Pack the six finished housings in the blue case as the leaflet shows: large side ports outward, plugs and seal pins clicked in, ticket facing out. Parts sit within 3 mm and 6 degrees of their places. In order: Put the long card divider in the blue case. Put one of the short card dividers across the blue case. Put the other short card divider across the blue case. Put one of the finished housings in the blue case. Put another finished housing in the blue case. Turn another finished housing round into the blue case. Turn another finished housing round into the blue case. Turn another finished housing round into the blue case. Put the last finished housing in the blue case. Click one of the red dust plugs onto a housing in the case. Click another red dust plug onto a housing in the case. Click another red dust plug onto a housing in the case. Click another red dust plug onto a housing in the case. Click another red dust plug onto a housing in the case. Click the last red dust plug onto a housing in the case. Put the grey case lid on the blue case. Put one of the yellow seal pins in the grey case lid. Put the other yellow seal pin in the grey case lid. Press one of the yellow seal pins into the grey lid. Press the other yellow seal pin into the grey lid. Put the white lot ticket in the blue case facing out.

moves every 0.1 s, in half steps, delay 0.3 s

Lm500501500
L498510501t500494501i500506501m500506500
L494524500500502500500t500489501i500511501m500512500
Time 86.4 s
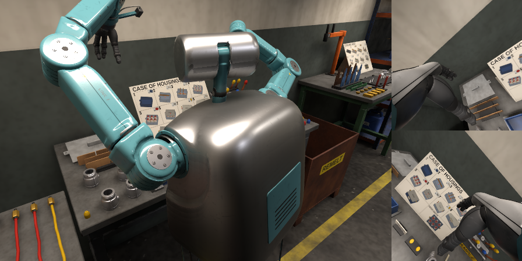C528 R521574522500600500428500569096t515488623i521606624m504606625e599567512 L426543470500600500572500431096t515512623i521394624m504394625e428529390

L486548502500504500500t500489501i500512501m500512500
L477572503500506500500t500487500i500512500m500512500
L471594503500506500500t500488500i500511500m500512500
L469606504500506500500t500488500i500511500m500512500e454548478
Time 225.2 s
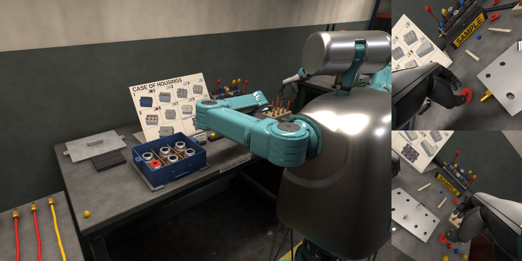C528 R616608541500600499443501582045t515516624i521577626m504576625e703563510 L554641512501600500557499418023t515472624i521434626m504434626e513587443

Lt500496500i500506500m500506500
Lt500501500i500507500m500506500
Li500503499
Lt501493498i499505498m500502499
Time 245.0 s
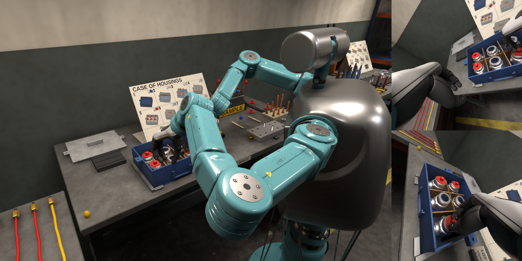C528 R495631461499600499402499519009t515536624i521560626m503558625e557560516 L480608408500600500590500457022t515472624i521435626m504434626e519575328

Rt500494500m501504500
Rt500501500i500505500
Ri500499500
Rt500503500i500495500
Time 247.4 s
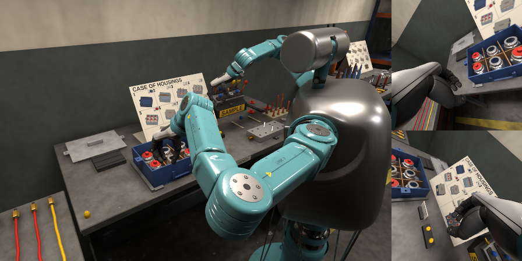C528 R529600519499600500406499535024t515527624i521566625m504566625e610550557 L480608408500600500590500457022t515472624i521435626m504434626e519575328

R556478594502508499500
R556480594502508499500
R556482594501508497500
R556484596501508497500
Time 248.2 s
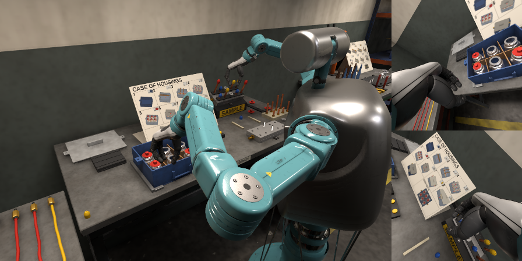C528 R551591557500600499411500545024t515527624i521566625m504566625e639565562 L480608408500600500590500457022t515472624i521435626m504434626e519575328

R556498596502508499500
R556502596500510500500
R556506596500510500500
R556510594502508499500
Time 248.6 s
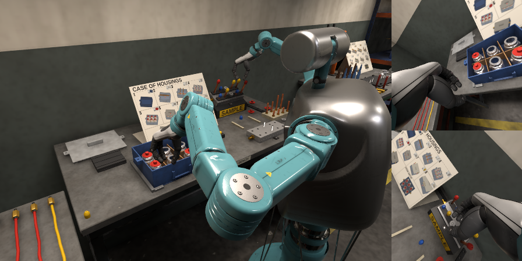C528 R564589580499600500414500551024t515527624i521566625m504566625e650574561 L480608408500600500590500457022t515472624i521435626m504434626e519575328

R556516594502508499500
R556524594502508499500
R555530592502508499500
R551540587502508499500
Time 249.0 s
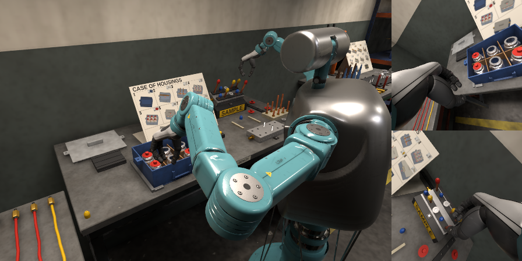C528 R576592600499600499418500557024t515527624i521566625m504566625e654577559 L480608408500600500590500457022t515472624i521435626m504434626e519575328

R549550584500508500500
R545564579500508500500
R542576571502508499500
R534586557502506499500
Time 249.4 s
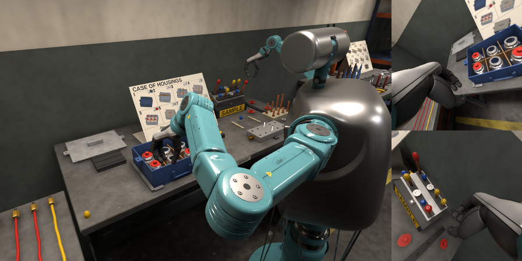C528 R586598617499600499420500560024t515527624i521566625m504566625e654578559 L480608408500600500590500457022t515472624i521435626m504434626e519575328

R524596544502504499500
R517598532
R510594520502502499500
R506578509
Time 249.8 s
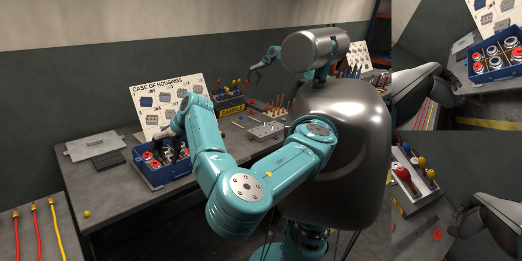C528 R595618631500600499423500564024t515527624i521566625m504566625e654579559 L480608408500600500590500457022t515472624i521435626m504434626e519575328

R502556504
R501532502
hold
hold
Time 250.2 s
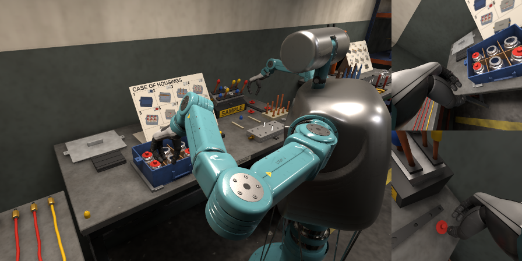C528 R596634634500600500424500565024t515527624i521566625m504566625e653581560 L480608408500600500590500457022t515472624i521435626m504434626e519575328

hold
R497508499
R497518499
R496532500
R498538501t500502500i500497500m500498500
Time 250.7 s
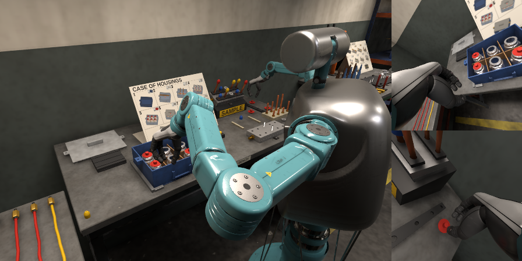C528 R596636634500600500424500565024t515527624i521566625m504566625e653581560 L480608408500600500590500457022t515472624i521435626m504434626e519575328

R498536501t500504500i500495500m500495500
R498526501t500504500i500495500
Rt500504500i500495500m500495500
R502504499t500504500i500495500m500495500
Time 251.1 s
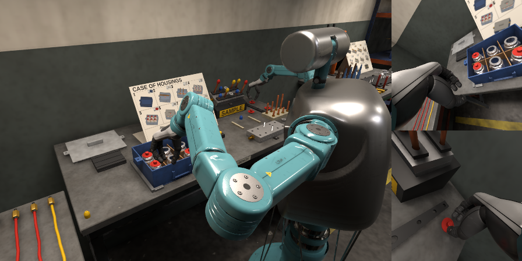C528 R596642634500600500424500565022t515528624i521565625m504565625e651581560 L480608408500600500590500457022t515472624i521435626m504434626e519575328

Ri500494500m500495500
Rt500504500i500494500m500495500
Rt500504500i500497500m500495500
Rt500499500i500500499m500495500
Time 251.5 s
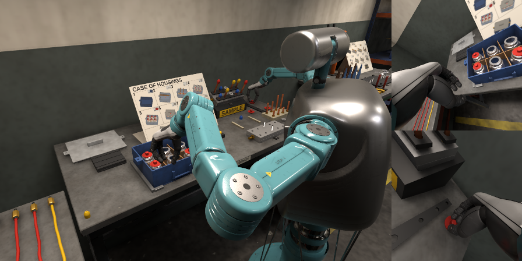C528 R596645634500600500424500565012t515532624i521559626m504559625e651581560 L480608408500600500590500457022t515472624i521435626m504434626e519575328

Rt500501500i500498499m500499500
Rt501507498i499493498m500499499
Rt501514496i499490497m500498498
hold
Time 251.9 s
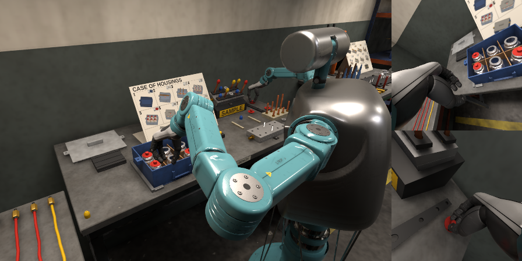C528 R596645634500600500424500565008t515533625i521557626m504555626e651581560 L480608408500600500590500457022t515472624i521435626m504434626e519575328

hold
Rm500497499
hold
R497502499
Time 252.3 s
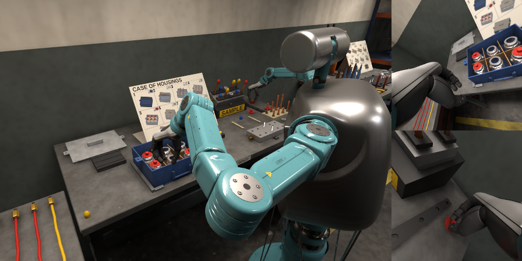C528 R596645634500600500424500565006t515534624i521555626m504555625e651581560 L480608408500600500590500457022t515472624i521435626m504434626e519575328

hold
Rt502513496i499491497
Rt502514495i499490496m500497498
Rt502516495i499489496m500496498
Ri499488496
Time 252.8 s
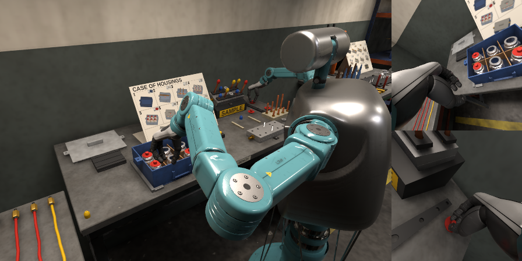C528 R595645634500600500424500565006t514534624i521555626m504554625e651581560 L480608408500600500590500457022t515472624i521435626m504434626e519575328

R500494500t503516495
R500480500m501496498
R501456502
R500430500
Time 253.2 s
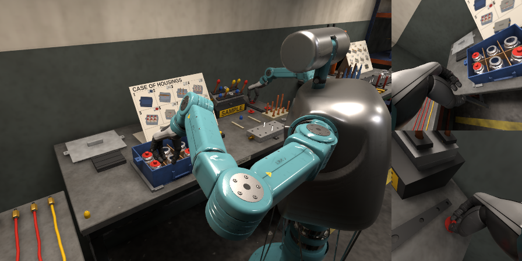C528 R595644634500600500424500565005t514535624i520555626m504554625e651581560 L480608408500600500590500457022t515472624i521435626m504434626e519575328

R499410498
R495398493
R490392487498500501500
R484392476498498501500
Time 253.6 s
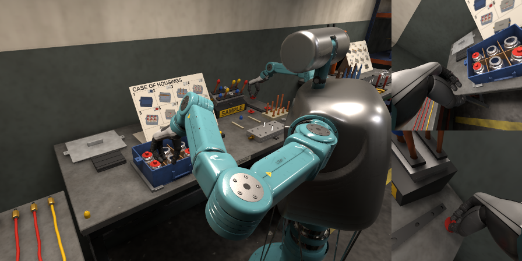C528 R595634634500600500424500565005t515534624i520555626m504554625e652581560 L480608408500600500590500457022t515472624i521435626m504434626e519575328

R475398465500496500500
R465406452500494500500
R456418440500494500500
R450430430500494500500
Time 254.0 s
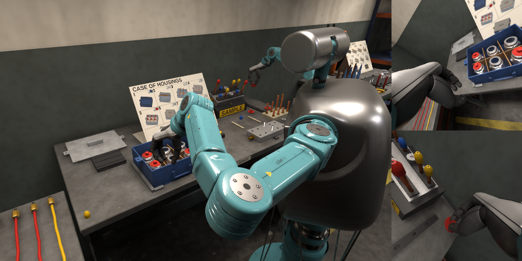C528 R592609629499600500423500564005t515535624i520555626m504554625e653578560 L480608408500600500590500457022t515472624i521435626m504434626e519575328

R445440423499492498500
R441450418499492498500
R437462415498492501500
R437472414498490501500
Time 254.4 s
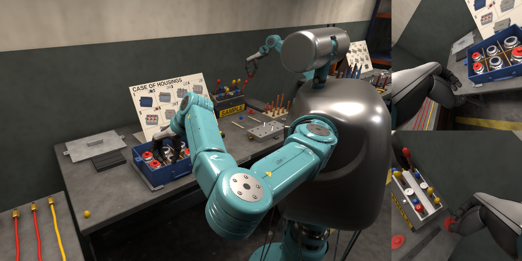C528 R584595617499600500421499561005t515535624i520555626m504554625e652577560 L480608408500600500590500457022t515472624i521435626m504434626e519575328

R436480412498490501500
R435486410500492500500e478482505
R434492408500492500500e476478505 Le500496500
R434494408498490501500e469478504
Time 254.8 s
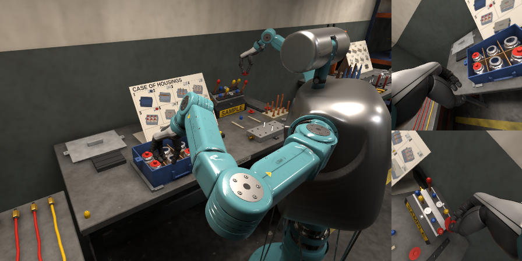C528 R571587599500600500417499556005t515535624i520555626m504554625e649574561 L480608408500600500590500457022t515472624i521435626m504434626e519575328

R434500408498490501500e464480506
R433504411498490501500e459478506
R434506408498490501500e452474504
R436510407500492500500e448476504
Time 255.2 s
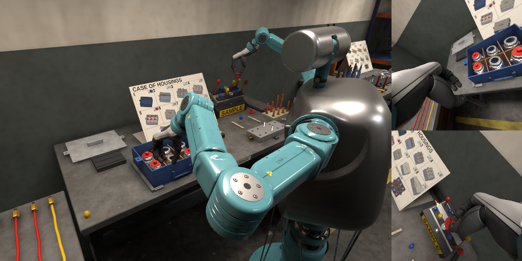C528 R555586577500600500413500550005t515535624i520555626m504554625e642569562 L480608408500600500590500457022t515472624i521435626m504434626e519575328

R435514410500492500500e444472501
R433516411498490501500
R435516410498490501500
R435520410500492500500
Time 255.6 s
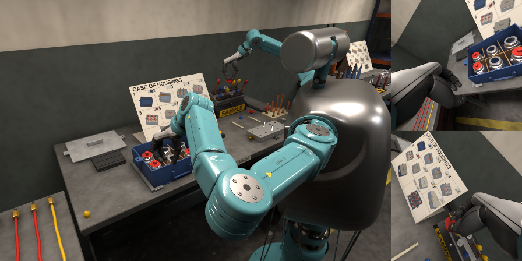C528 R542588558500600500410500544005t515535624i520555626m504554625e631564563 L480608408500600500590500457022t515472624i521435626m504434626e519575328

R435522410500492500500
R435524410498490501500e422478482
R436524412499490503500
R437526414501492502500
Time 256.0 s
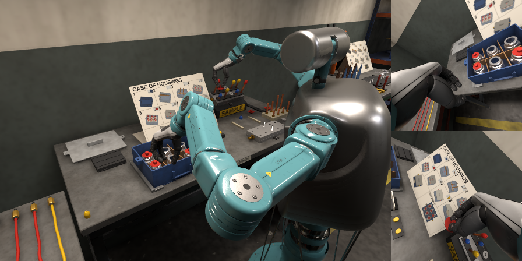C528 R530591541500600500408500539005t515535624i520555626m504554625e619560562 L480608408500600500590500457022t515472624i521435626m504434626e519575328

R437530414500492500500
R438530411500492500500e414490459
R438532411499492503500t501516495i500487495m500497499e417494454
R439534413499490503500e419500451
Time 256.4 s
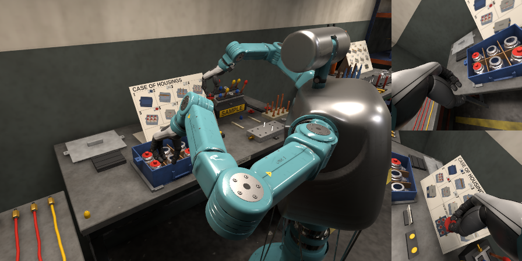C528 R516596523500600500406500533005t515535624i520555626m504554625e602556557 L480608408500600500590500457022t515472624i521435626m504434626e519575328

R437536415500490500500
R439538415500492500500
R439540415499492503500
R440544416499492503500
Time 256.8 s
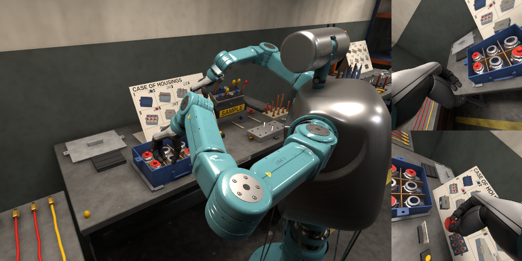C528 R503603504500600500404500527005t514535624i522555626m504555625e584555548 L480608408500600500590500457022t515472624i521435626m504434626e519575328

R444546421501492502500e439524434
R450548430501492502500t503515495m500495498e449524439
R462544449e463522452
R481540473
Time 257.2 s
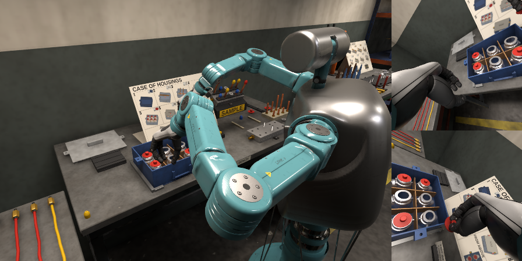C528 R489614484500600500402500521005t514535624i522555626m504555625e565561531 L480608408500600500590500457022t515472624i521435626m504434626e519575328

R493526494
R500512500
hold
Rt504515495m501496498
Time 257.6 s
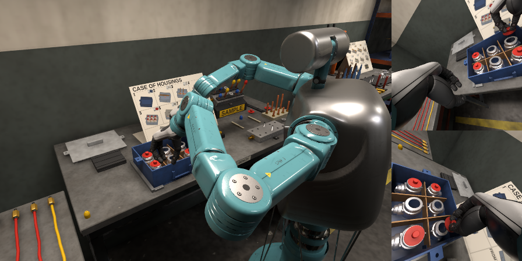C528 R484621477500600500402500519004t514535624i522555626m504554625e560564525 L480608408500600500590500457022t515472624i521435626m504434626e519575328

hold
hold
hold
R499512498499498498500
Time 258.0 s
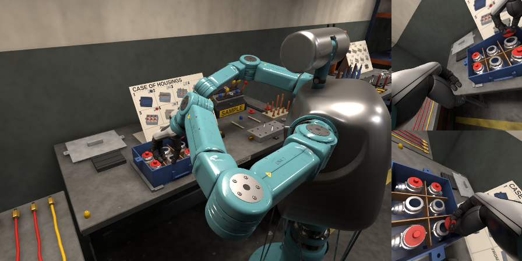C528 R484622477499600500402499519004t514535624i522555626m504554625e560565525 L480608408500600500590500457022t515472624i521435626m504434626e519575328

R499526498
R499532498
R500532500
R500532500
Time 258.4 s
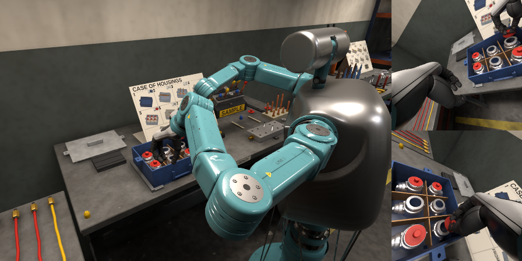C528 R484624477500600500402500518005t515535624i522555626m504554625e560566525 L480608408500600500590500457022t515472624i521435626m504434626e519575328

R500532500
R500530500
R502528499
R502530499501500497500
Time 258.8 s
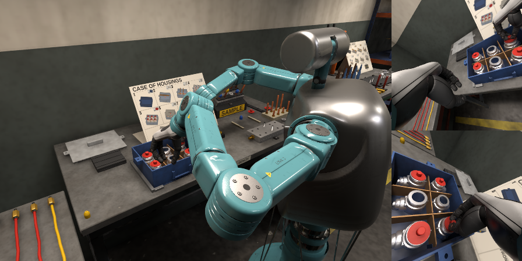C528 R484630476500600500402500518005t515535624i522555626m504554625e559569525 L480608408500600500590500457022t515472624i521435626m504434626e519575328

R501526502t502516494i498489495
R501520502
R501510502
R501500502
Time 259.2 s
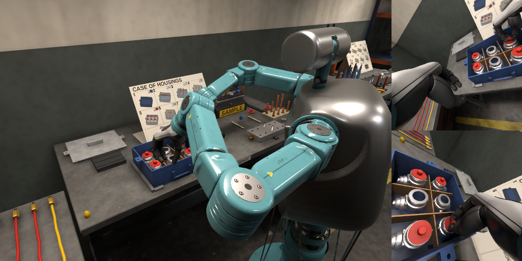C528 R484631476499600500402499518005t514534624i522554626m504553625e559571525 L480607408500600500590500457022t515472624i521435626m504434626e519575328

R501494502e502488499
R500492500
hold
hold
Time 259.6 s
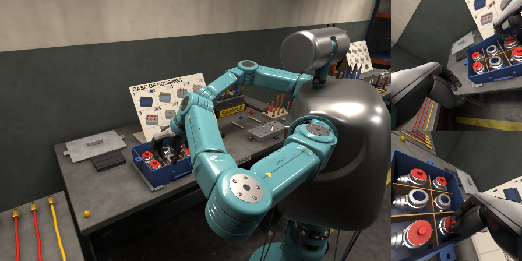C528 R484631476500600500402500518005t514534624i521554625m504554625e559571525 L480608408500600500590500457022t515472624i521435626m504434626e519575328

hold
hold
hold
R500498500
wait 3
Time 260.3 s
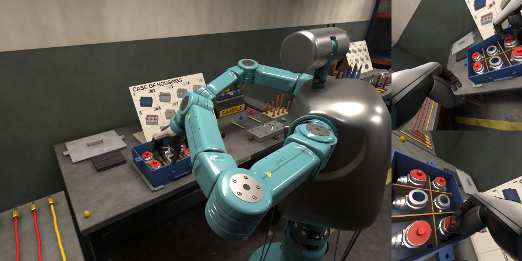C528 R484630476500600500402500518005t514534624i521554626m504554625e559569524 L480608408500600500590500457022t515472624i521435626m504434626e519575328

R503504501
R503508501t502512497i499491497m500497498
R502508499t501504499i500497499m500499499
Rt500499500i500501500m500501500
R500502500t500499500
Rt500498500i500502500m500502500
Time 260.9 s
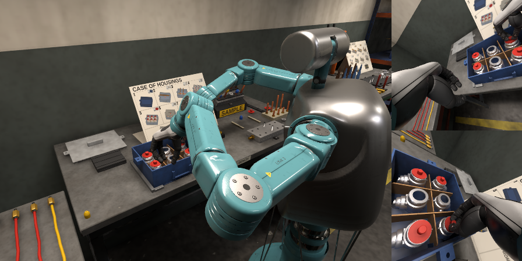C528 R484631477500600500402500518005t514534624i521554626m504554625e559570524 L480608408500600500590500457022t515472624i521435626m504434626e519575328

Rt500498500i500503500m500503500
Rt501495500i500508500m500508500
Rt501493500i500512500m500510500
Ri500513499
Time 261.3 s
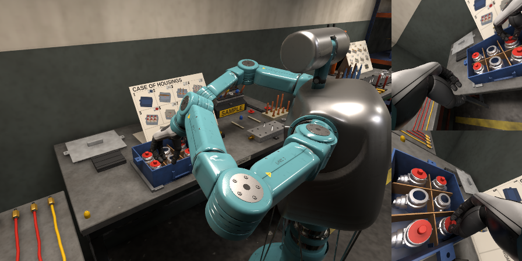C528 R484631477500600500402500518010t513531624i521556625m504556625e559570525 L480608408500600500590500457022t515472624i521435626m504434626e519575328

Rt501498500i499510499m500504500
Rt501502500i500502500
Rt501503500i500497501
hold
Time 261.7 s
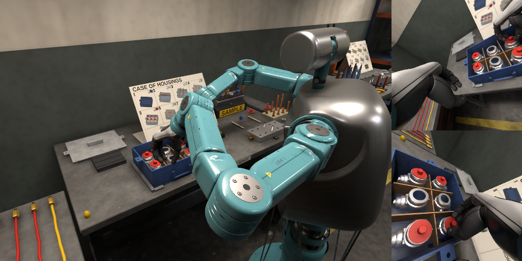C528 R484631477500600500402500518026t514525624i521567625m504565625e559570524 L480608408500600500590500457022t515472624i521435626m504434626e519575328

hold
R500496500
R500484500
R503470503i500501500m500501500
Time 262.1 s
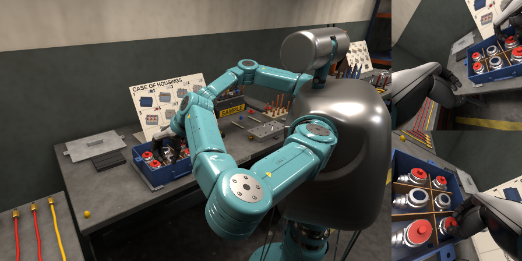C528 R484631477500600500402500518023t515528624i521566626m504565625e559570524 L480608408500600500590500457022t515472624i521435626m504434626e519575328

R519460520500496500500t500499500
R536456541500490500500
R554462564500484500500e559476575
R567474579500480500500e577482588
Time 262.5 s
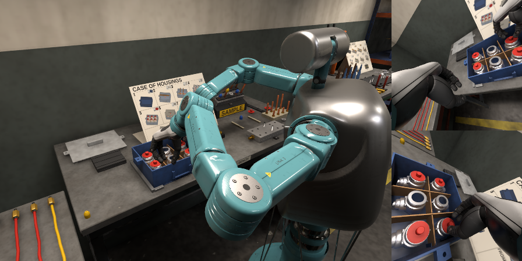C528 R485627477500600500402500517023t515528624i521566626m504566625e559568525 L480608408500600500590500457022t515472624i521435626m504434626e519575328

R573480585500478500500e587490587
R573484585499478498500e593498581
R573488585499478498500e599502572
R574490586499478498500
